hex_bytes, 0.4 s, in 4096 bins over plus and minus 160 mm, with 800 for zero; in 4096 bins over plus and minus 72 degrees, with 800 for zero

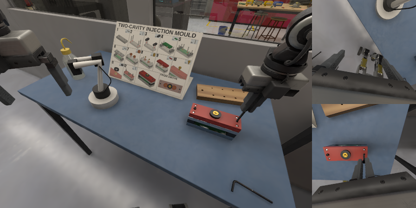R 276 268 250, 1 100 2, 98 -1 -20, 9. L -269 182 212, 0 100 0, 97 0 26, 110. Base. Camera 1253, 0 71 70, 100 0 0

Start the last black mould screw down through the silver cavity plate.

7FD80184B800800800FFB800800800800800800000800800800
